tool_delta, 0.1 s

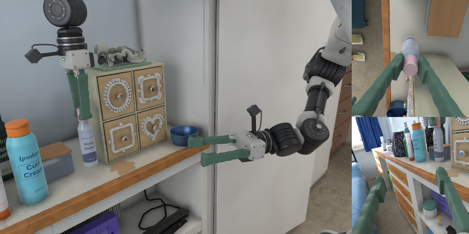R 49 313 624, -97 -3 -26, -26 1 97, 90. L -252 214 669, 0 100 0, -60 0 80, 22. Camera 1126, -1 33 94, 100 4 0

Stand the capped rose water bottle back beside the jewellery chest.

R501500500500500500500 L503522505499500457492
